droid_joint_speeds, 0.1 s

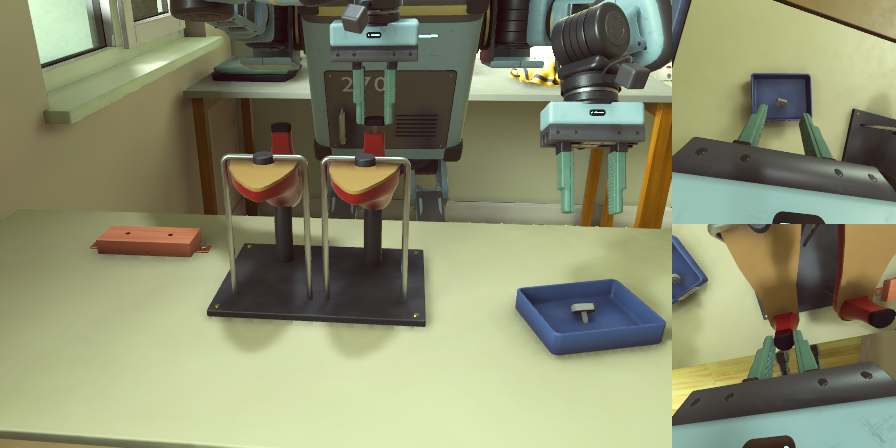R joints 138 12 -88 76 103 -98 67, 553 -26 226, 0 1 -100, -4 -100 -1, 26. L joints 128 43 -93 92 -108 72 -127, 665 239 144, 49 -1 -87, -1 -100 0, 46. Torso joints 322. Base. Camera 1387 -18 436, -91 -7 -41, -7 100 -1

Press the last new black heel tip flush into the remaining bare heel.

[-0.02, -0.02, -0.01, -0.02, -0.01, 0.01, -0.01, 0.81, 0.00, -0.01, 0.00, -0.02, 0.00, -0.01, -0.01, 0.58, 0.000, 0.000, 0.000, 0.00]
